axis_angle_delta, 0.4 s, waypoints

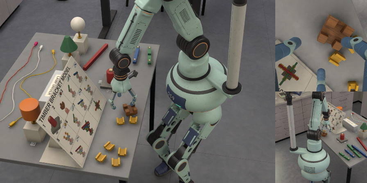R 343 -43 73, 1 0 -100, 34 94 0, 79, tips 0 -48 146, 41 24 147, -41 24 147. Base. Camera 955 967 1225, -42 -60 -68, -82 58 -1

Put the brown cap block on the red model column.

position: -2.5 1.4 0.0; rotation: -0.06 -0.13 0.99 1.1; gripper: 8.0; thumb: 0.0 0.0 0.0; index: 0.0 0.0 0.0; middle: 0.0 0.0 0.0
